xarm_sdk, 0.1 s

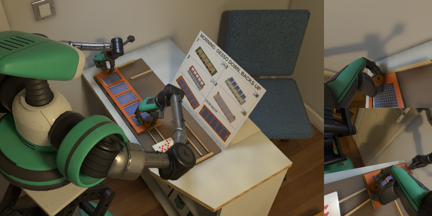R 441 -10 827, 0 0 -100, -38 93 0, 33, tips 16 22 125, 23 70 125, 6 70 125, -10 41 65, -22 39 59. L 552 344 831, 1 -1 -100, 1 -100 1, 31, tips 14 -22 124, 23 -68 125, 6 -68 126, -10 -43 56, -22 -42 51. Base. Camera -326 -750 2099, 51 44 -74, 66 -75 1
right.set_servo_cartesian([441.1, -10.3, 826.9, 179.8, -0.2, -158.0])
right.set_gripper_position(292)
right.move_thumb(15.6, 22.2, 124.7)
right.move_index(23.4, 70.1, 125.4)
right.move_middle(5.8, 70.2, 125.4)
right.move_ring(-9.9, 40.5, 65.2)
right.move_little(-21.6, 39.5, 59.1)
left.set_servo_cartesian([551.6, 343.9, 831.0, 179.5, -0.7, 0.5])
left.set_gripper_position(273)
left.move_thumb(14.3, -22.4, 124.3)
left.move_index(22.9, -68.1, 125.5)
left.move_middle(5.8, -68.4, 125.5)
left.move_ring(-9.9, -43.0, 55.7)
left.move_little(-21.8, -41.6, 50.6)
base.move(0.0, 0.0, 0.0)

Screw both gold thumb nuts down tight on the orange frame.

right.set_servo_cartesian([440.5, -9.8, 827.5, 179.9, -0.7, -132.5])
right.set_gripper_position(279)
right.move_thumb(15.5, 23.4, 124.6)
right.move_index(23.4, 69.6, 125.5)
right.move_middle(5.8, 70.2, 125.3)
right.move_ring(-9.9, 40.2, 65.1)
right.move_little(-21.2, 39.4, 58.6)
left.set_servo_cartesian([550.9, 341.8, 830.3, 179.2, -0.2, 25.6])
left.set_gripper_position(256)
left.move_thumb(14.2, -22.6, 124.3)
left.move_index(22.9, -68.0, 125.4)
left.move_middle(5.7, -64.9, 124.5)
left.move_ring(-9.9, -42.6, 55.9)
left.move_little(-21.3, -41.3, 50.8)
base.move(0.0, -0.1, 0.0)
